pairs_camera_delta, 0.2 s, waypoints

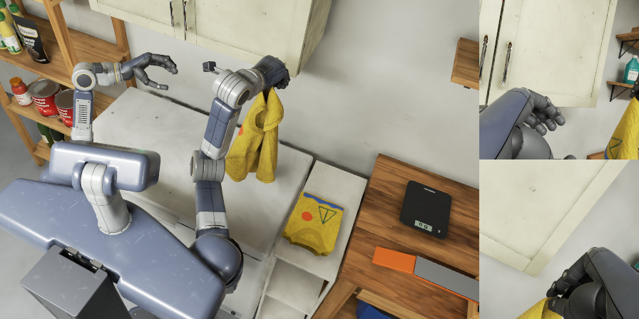R 85 -212 1022, 25 21 95, 55 -83 4, 0, tips 14 42 125, 22 51 126, 2 48 125, -13 47 121, -27 49 109. L -210 -241 1111, 85 47 22, -47 88 -7, 41, tips 15 -19 124, 21 -75 125, 4 -75 125, -13 -76 121, -28 -78 109. Base. Camera 1211, 5 -63 -77

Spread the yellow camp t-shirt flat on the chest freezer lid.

R: position x=+6 y=+0 z=+5 rotation rx=-1.4 ry=+2.2 rz=+3.8 thumb thumb_x=+5 thumb_y=+33 thumb_z=-17 index index_x=-3 index_y=-21 index_z=-10 middle middle_x=+3 middle_y=-8 middle_z=-5 ring ring_x=+0 ring_y=+1 ring_z=+1 little little_x=+0 little_y=+0 little_z=+0 | L: position x=-2 y=+14 z=+13 rotation rx=-6.3 ry=-3.6 rz=-3.7 grip=-1 thumb thumb_x=+0 thumb_y=+0 thumb_z=+0 index index_x=+0 index_y=-1 index_z=+0 middle middle_x=+0 middle_y=+0 middle_z=+0 ring ring_x=+0 ring_y=+0 ring_z=+0 little little_x=+0 little_y=+0 little_z=+0 | base forward=+0 left=+0 turn_left=+0.0
